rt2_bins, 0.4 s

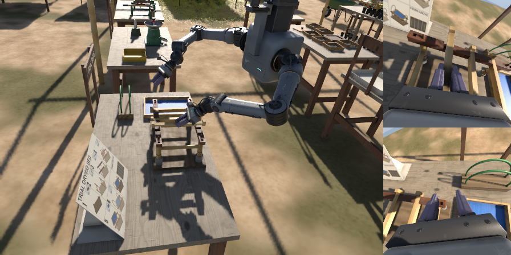R 614 -281 297, 72 6 -69, 6 -100 -3, 42. L 598 105 232, 73 -31 -61, -24 -95 19, 19. Base. Camera 1061 1250 1079, -35 -74 -58, -92 39 6

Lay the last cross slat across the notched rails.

0 128 128 128 128 128 128 141 128 127 120 128 128 128 255 128 128 128
